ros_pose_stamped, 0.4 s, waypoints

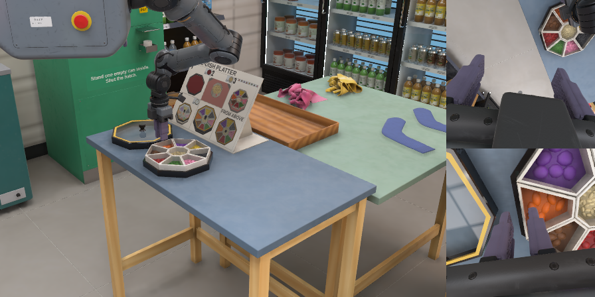R 395 -214 918, 1 0 -100, -82 -57 -1, 22. L 314 -63 1288, 0 0 -100, 0 -100 0, 94. Base. Camera -1350 -278 1674, 90 -9 -42, -10 -100 0
right_pose: {position: {x: 0.3948, y: -0.2136, z: 0.9176}, orientation: {x: -0.885, y: 0.465, z: -0.004, w: 0.002}}
right_gripper: {position: 0.0225}
left_pose: {position: {x: 0.3144, y: -0.0631, z: 1.2880}, orientation: {x: 1.000, y: 0.000, z: 0.000, w: 0.000}}
left_gripper: {position: 0.0940}
base: {forward: 0.0000, left: 0.0000, turn_left: 0.000}

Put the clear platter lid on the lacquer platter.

right_pose: {position: {x: 0.4583, y: -0.1795, z: 0.9576}, orientation: {x: -0.964, y: 0.266, z: -0.002, w: -0.002}}
right_gripper: {position: 0.0426}
left_pose: {position: {x: 0.3144, y: -0.0631, z: 1.2882}, orientation: {x: 1.000, y: 0.000, z: 0.000, w: 0.000}}
base: {forward: 0.0000, left: 0.0001, turn_left: 0.000}
